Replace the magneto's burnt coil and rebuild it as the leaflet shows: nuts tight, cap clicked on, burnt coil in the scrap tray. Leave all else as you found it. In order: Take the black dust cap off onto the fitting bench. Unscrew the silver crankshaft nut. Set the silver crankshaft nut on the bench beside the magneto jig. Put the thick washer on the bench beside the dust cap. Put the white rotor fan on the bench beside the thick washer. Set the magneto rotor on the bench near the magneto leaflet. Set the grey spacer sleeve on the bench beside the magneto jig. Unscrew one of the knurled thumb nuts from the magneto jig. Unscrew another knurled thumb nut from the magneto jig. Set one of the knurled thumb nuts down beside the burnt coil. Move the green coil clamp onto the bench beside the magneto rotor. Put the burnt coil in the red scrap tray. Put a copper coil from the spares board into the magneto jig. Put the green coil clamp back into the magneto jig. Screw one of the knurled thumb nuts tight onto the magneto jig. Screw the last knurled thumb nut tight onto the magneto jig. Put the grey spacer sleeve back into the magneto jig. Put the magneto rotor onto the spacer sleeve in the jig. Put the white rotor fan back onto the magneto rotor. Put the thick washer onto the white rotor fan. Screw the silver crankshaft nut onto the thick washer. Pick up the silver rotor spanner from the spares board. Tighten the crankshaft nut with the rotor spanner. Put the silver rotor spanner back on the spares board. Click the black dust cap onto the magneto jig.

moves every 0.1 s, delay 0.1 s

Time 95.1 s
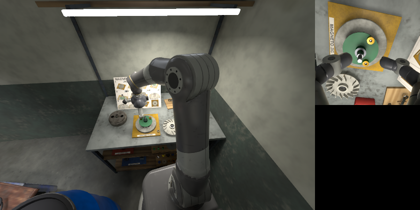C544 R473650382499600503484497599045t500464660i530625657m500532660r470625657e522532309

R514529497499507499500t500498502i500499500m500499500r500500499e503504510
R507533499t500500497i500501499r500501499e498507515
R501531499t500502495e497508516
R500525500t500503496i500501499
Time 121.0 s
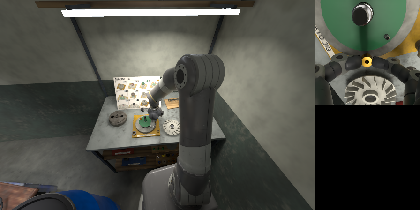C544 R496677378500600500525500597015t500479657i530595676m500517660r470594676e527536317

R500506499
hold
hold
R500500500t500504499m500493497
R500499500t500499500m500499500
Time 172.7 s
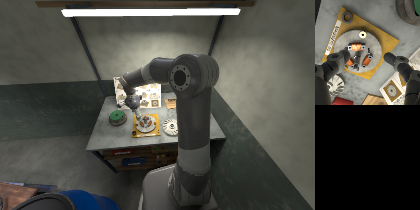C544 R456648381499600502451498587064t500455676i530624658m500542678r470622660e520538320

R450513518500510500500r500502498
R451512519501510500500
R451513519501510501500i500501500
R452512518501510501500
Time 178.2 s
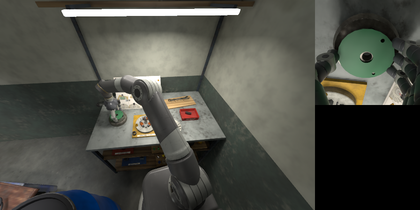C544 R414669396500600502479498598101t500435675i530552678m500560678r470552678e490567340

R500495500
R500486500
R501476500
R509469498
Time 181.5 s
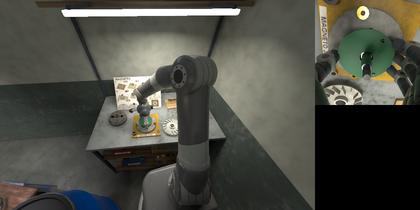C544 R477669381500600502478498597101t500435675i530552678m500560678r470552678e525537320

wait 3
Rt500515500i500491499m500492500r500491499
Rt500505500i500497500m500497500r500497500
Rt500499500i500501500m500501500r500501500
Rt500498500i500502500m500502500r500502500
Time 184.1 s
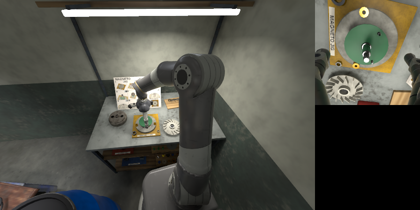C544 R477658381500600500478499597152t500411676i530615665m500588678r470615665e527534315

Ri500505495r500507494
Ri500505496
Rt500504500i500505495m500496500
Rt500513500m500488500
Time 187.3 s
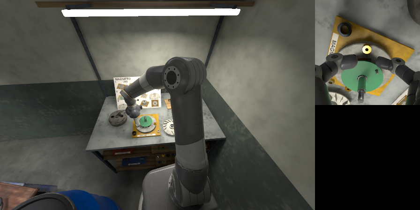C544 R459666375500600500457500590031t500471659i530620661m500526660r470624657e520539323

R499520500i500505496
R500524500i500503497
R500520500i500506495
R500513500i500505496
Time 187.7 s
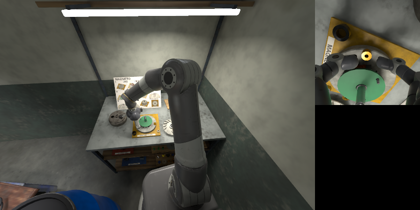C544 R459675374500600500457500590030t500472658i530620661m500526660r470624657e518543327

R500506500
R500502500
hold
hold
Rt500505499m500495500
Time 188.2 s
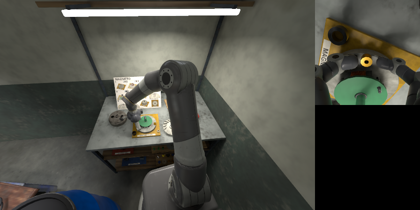C544 R459678374500600500457500590030t500472658i530623659m500526660r470625657e517543328

Rt500505500
hold
Rt500503500m500495500
Rt500503500m500495500
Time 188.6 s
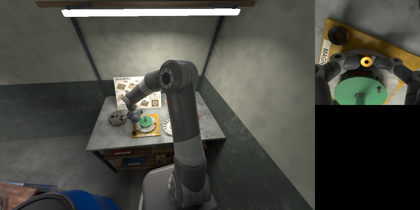C544 R459678374500600500457500590021t500476658i530623659m500521660r470625657e517543328

Rt500503500m500495500
Rt500500499m500499500
Rt500501498i500501499m500496498r500499501
Rt500504497i500497502m500492496r500496504
Rt500506497i500493506m500489494r500491507
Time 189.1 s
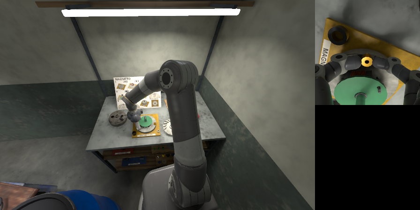C544 R459678375500600500457500590017t500477658i530622659m500518660r470624657e517543328

R500498500i500491507r500491508
R500496500t500507497i500493505m500489495r500492506
R500487500i500494504r500492506
R500475500i500494504r500492505
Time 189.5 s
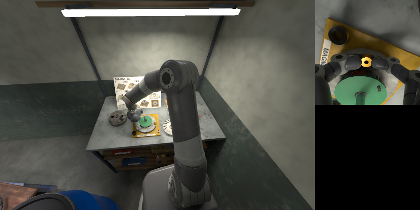C544 R459676374500600500457500590015t500478657i530612668m500516659r470614666e518542326

R505466506500504500500t500507497i500493504r500492505
R512464516500512500500i500494504r500492505
R517478523499517500500i500495503r500492505
R517502524499517500500i500495502r500493504
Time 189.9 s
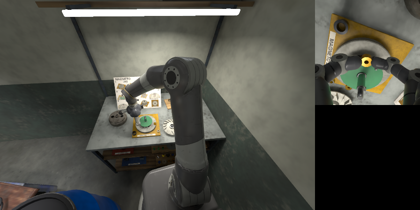C544 R463662379500600501468499595015t500478657i530605672m500516659r470605672e521538321

R513516519499513499500i500498501r500496502
R506515509500506500500i500498501
R501508502501502500500i500496502r500498500e502504506
Ri500497501r500498501
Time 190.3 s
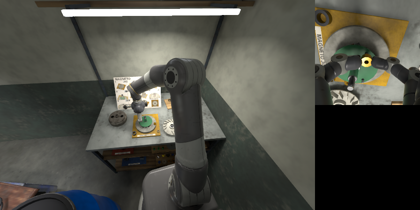C544 R467667385500600499483501599015t500478657i530601674m500516659r470599675e522541326

R500501500r500497501
Ri500498501r500496501
Ri500496501r500497501
R500501500
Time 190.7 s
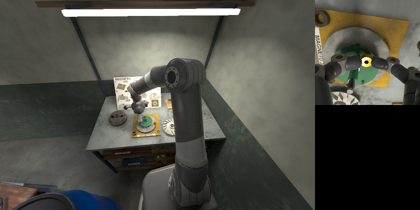C544 R467667386500600500484500599015t500478657i530597675m500516659r470595676e522541326

R501504499
R501507499
R501507500
R500505500
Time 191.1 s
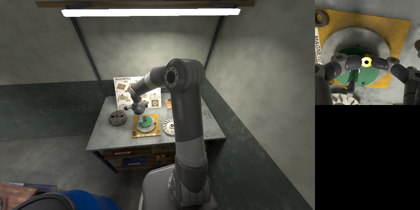C544 R467670385500600500484500599015t500478657i530594676m500516659r470595676e521542327

hold
hold
R500501500500516500500
R500501500500533500500
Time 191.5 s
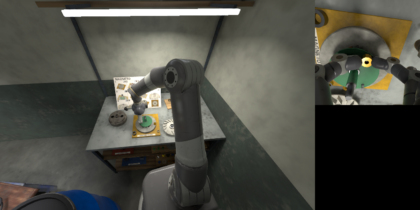C544 R467670385500600500494500600015t500478657i530594676m500516659r470595676e520542327

R500500499500538500500
R501500499500536500500
R500501499500522500500
hold
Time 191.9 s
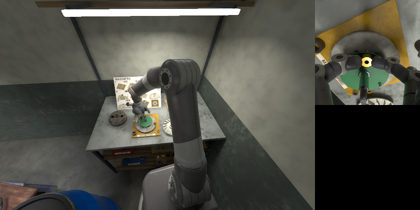C544 R468670385500600500541500591015t500479657i530594676m500517659r470595676e517541325

R500500500
hold
Rt500505498m500492496
Rt500502499m500497499
R501500499t500499500m500501500
R506500497t500498500m500502500
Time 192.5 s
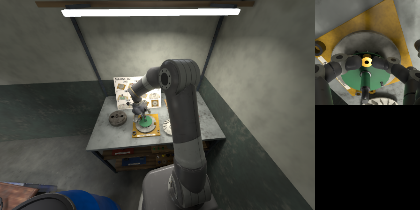C544 R468670385500600500541500591016t500478657i530594676m500517660r470595676e517541325

R512501496t500496500m500502500
R513500502t500497500
R509499509t500499500i500511495m500503500r500511494
R497500509i500520489r500517491
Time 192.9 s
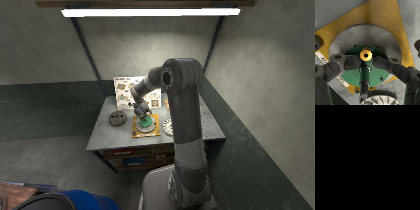C544 R472670386500600500541500591021t500475657i530594676m500519660r470595676e519540324

R486500507i500520489r500517491
R480500512i500513492r500513492
R481501514t500505499i500506496r500507495
R486500500
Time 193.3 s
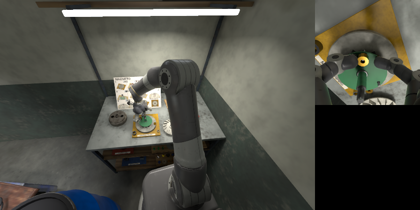C544 R466671389500600500541500591027t500472659i530615665m500522660r470614666e516543328

R490499482t500506498
R501499481t500502499i500503498r500503498
R513500490t500499500i500505496r500506496
R519501491t500499501i500505496
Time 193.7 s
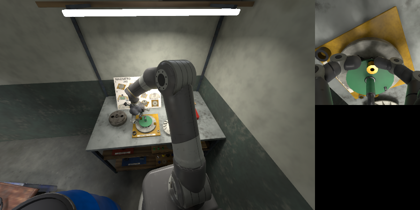C544 R465670384500600500541499591024t500477657i530618663m500524661r470618663e516541324

R518500488
R515499502m500495499r500502498
R512500520r500503497
R500501519i500502499m500499500r500504496e502508513
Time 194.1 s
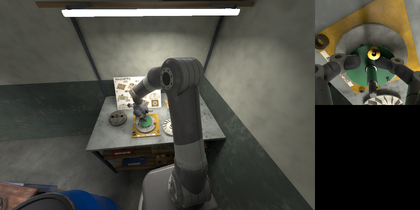C544 R471670383500600500541500591023t500476658i530621660m500523660r470620661e518539322

R486500509i500502498r500505496
R480499512t500501499
R481500514t500504498i500501499
R485500500t500506497i500505496r500501499
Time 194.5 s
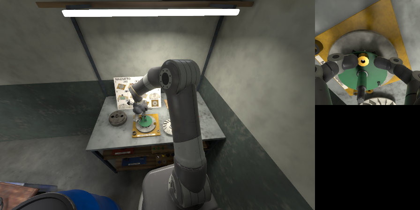C544 R467671389500600500541500591026t500471660i530620661m500521660r470624658e516543328

R489499482i500505496
R500499481t500502499
R514500490
R520501490t500499501
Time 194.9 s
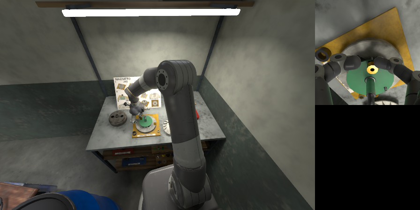C544 R464670384500600501541499591024t500477657i530624658m500524661r470624657e517541324

R519500488
R515500502
R511500519m500496498
R500501519i500502498m500499499
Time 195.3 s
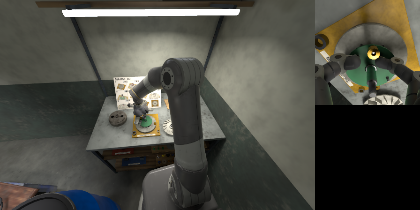C544 R472670384500600500541500591023t500476658i530623659m500522660r470624657e519540324

R487500510
R480499512
R481500514t500504498
R486500499t500506497
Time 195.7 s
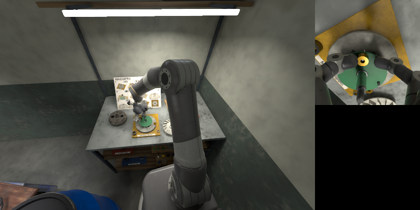C544 R466671389500600500541500591027t500471660i530623659m500522660r470624657e516543328

R489499481t500506497
R500499481t500503499i500503497r500500499
R514500491t500500501
R521501490t500499501m500499500r500501499
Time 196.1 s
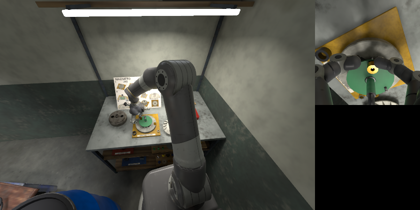C544 R464670384500600501541499591024t500477657i530623659m500524660r470623658e516541324

R519500488
R514500502m500496499
R511500520m500496499
R500500519m500499500
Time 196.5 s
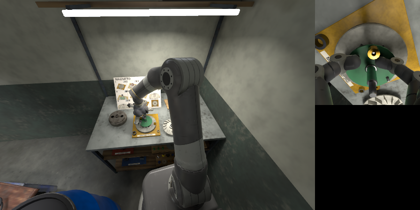C544 R472670384500600500541500591023t500476658i530622659m500522660r470625657e519540324

R487500509e497507510
R480500511
R481500514t500504498
R485500500t500506498
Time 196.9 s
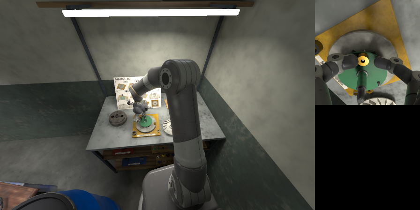C544 R466671389500600500541500591027t500471660i530622659m500521660r470625657e516543328

R489500482t500506498
R501499480t500502499
R514499490
R520500490t500499500m500499499
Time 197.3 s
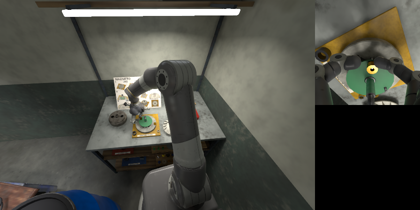C544 R463670384500600500541500591023t500477658i530622659m500523661r470625657e516542325

R518500488
R515500502m500495498
R512500519
R500501519m500499499
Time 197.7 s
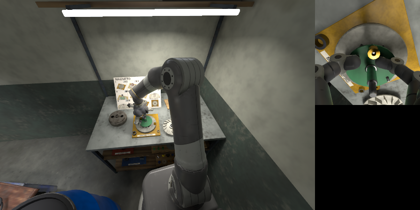C544 R472670384500600500541500591023t500476657i530622659m500522660r470625657e519540324

R486500510m500501500
R478499512m500501500
R479501515t500504499
R486501500t500506499
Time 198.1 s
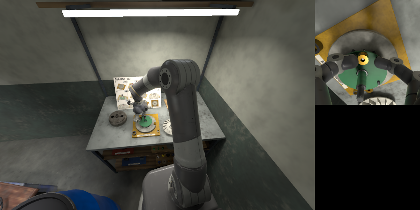C544 R466670389500600500541500591027t500472659i530622659m500522660r470625657e516543328

R490500481
R500499480t500502499
R513500491
R520501491t500499500
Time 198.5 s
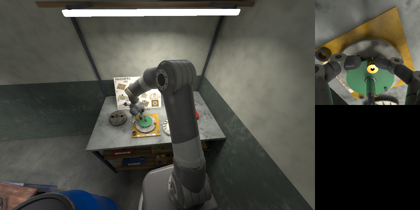C544 R464670384500600501541499591025t500477658i530622659m500525661r470625657e516541324

R518500487m500496499
R510499496m500495499
R504500510m500495499
R497501513m500498499
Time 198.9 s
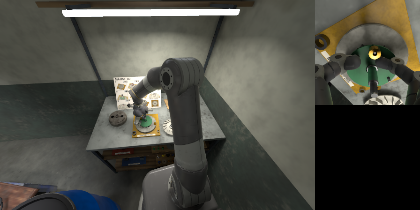C544 R470670382500600500541500591022t500476658i530622659m500522660r470625657e518540323

R490500508m500501500
R491500503m500501500
R497500502
hold
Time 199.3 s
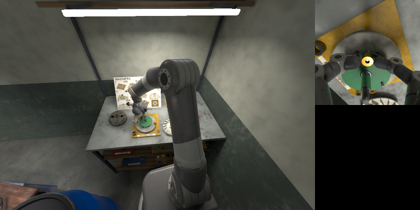C544 R467671385500600500541500591022t500476658i530622659m500522660r470625657e517541325

hold
R507500497
R514500496
R514499502
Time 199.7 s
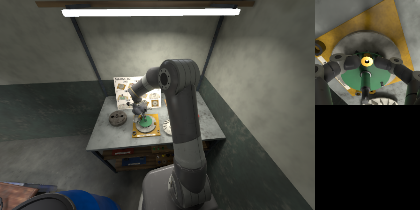C544 R470671385500600500541500591022t500476658i530622659m500522660r470625657e518540323

R509499509
R497501509e501505508
R486500507
R479500512
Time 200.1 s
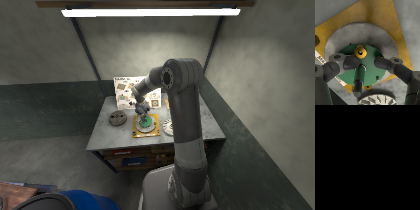C544 R471671387500600499541501591025t500473658i530622659m500522660r470625657e518541326

R478501515t500505498
R484501501
R490500482t500507498
R500499481t500503499
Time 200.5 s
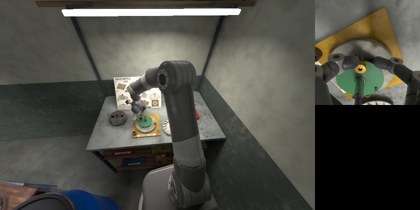C544 R464671387500600500541500591023t500475658i530622659m500522660r470625657e515542326

R513499491t500501500
R520501491t500499501
R518500488
R514499502
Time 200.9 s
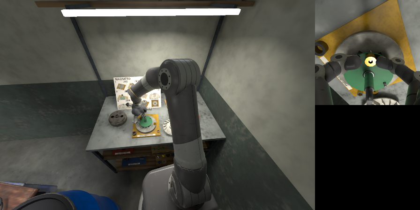C544 R469671382500600500541500591024t500477658i530622659m500525661r470625657e518539322

R512500520t500499500m500497499
R500501519m500499500
R486501509
R478499512
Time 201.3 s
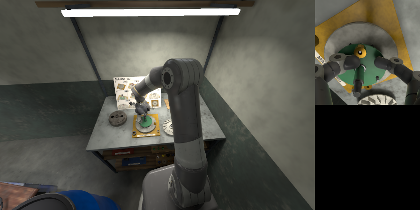C544 R471671386500600499541501591024t500474658i530622659m500522660r470625657e518541326

R479501515
R486501500t500506498
R490500482t500506498
R500499481t500503499
